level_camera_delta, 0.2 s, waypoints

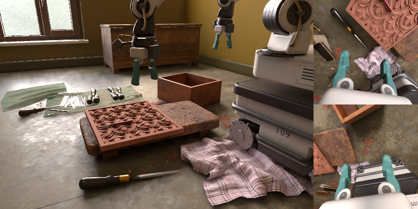R 302 110 1068, 0 100 0, 88 0 47, 72. L -35 158 654, 0 100 0, 60 0 80, 72. Camera 457, 0 35 94, 100 1 0

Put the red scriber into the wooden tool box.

R500501500 L460540530501463501462
